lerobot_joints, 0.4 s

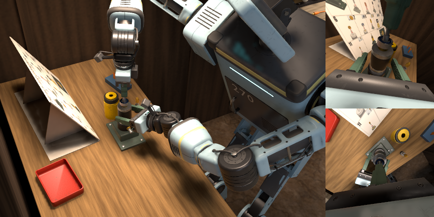R joints -8 118 33 126 -74 73 -91, 393 -332 205, 1 -1 -100, -63 -77 0, 0. L joints 100 -11 -108 84 -6 -24 -93, 392 -326 112, 24 -92 -31, -97 -24 -2, 68. Torso joints 414. Base. Camera 956 511 1078, -48 -55 -68, -77 63 4
{"right_j1.pos": -8.1, "right_j2.pos": 118.0, "right_j3.pos": 33.0, "right_j4.pos": 126.5, "right_j5.pos": -74.4, "right_j6.pos": 73.3, "right_j7.pos": -90.8, "right_grip.pos": 0, "left_j1.pos": 99.8, "left_j2.pos": -11.3, "left_j3.pos": -108.2, "left_j4.pos": 84.3, "left_j5.pos": -6.1, "left_j6.pos": -23.9, "left_j7.pos": -92.7, "left_grip.pos": 62, "t1.pos": 413.7, "forward.pos": 0.0, "left.pos": 0.0, "turn_left.pos": 0.0}

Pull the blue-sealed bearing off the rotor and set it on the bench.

{"right_j1.pos": -9.3, "right_j2.pos": 118.2, "right_j3.pos": 32.4, "right_j4.pos": 126.3, "right_j5.pos": -75.4, "right_j6.pos": 72.1, "right_j7.pos": -90.7, "right_grip.pos": 0, "left_j1.pos": 99.6, "left_j2.pos": -13.1, "left_j3.pos": -108.2, "left_j4.pos": 81.5, "left_j5.pos": -5.8, "left_j6.pos": -22.8, "left_j7.pos": -92.6, "left_grip.pos": 62, "t1.pos": 413.0, "forward.pos": -0.1, "left.pos": 0.0, "turn_left.pos": 0.0}
